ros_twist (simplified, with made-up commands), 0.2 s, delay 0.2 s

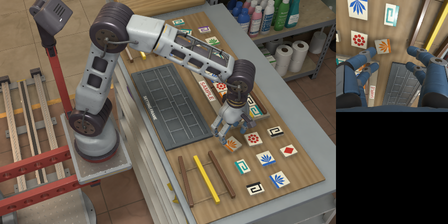R 721 -283 119, 0 0 -100, -98 -22 0, 59, tips 18 -38 146, 18 37 147, -18 37 147, -18 -37 147. Base. Camera 245 -946 1165, 23 60 -77, 93 -36 0

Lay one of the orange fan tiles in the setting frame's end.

twist: {linear: {x: 0.014, y: 0.001, z: -0.039}, angular: {x: 0.00, y: 0.00, z: 0.02}}
gripper: {position: 0.060}
thumb: {thumb_x: 0.000, thumb_y: 0.000, thumb_z: 0.000}
index: {index_x: 0.000, index_y: 0.000, index_z: 0.000}
middle: {middle_x: 0.000, middle_y: 0.000, middle_z: 0.000}
ring: {ring_x: 0.000, ring_y: 0.000, ring_z: 0.000}
cmd_vel: {linear: {x: 0.000, y: 0.000}, angular: {z: 0.00}}
